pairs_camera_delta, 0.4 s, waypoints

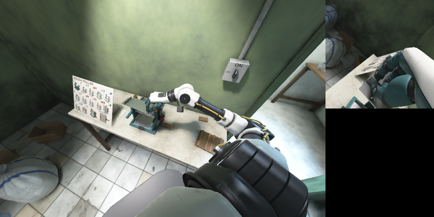R -72 7 610, -46 58 67, -88 -38 -29, 0, tips 18 42 123, 22 57 126, 2 50 124, -10 40 63, -21 39 57. Base. Head -34 47. Camera 720, 0 -68 -73

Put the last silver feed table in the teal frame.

position x=-26 y=+62 z=+37 rotation rx=+2.8 ry=+1.3 rz=-3.6 grip=+1 thumb thumb_x=+0 thumb_y=+21 thumb_z=-10 index index_x=-2 index_y=-16 index_z=-7 middle middle_x=+4 middle_y=-10 middle_z=-6 ring ring_x=+0 ring_y=+0 ring_z=+0 little little_x=+0 little_y=+0 little_z=+0 | base forward=+0 left=+0 turn_left=+0.0 | head pan=+0.1 tilt=-0.1
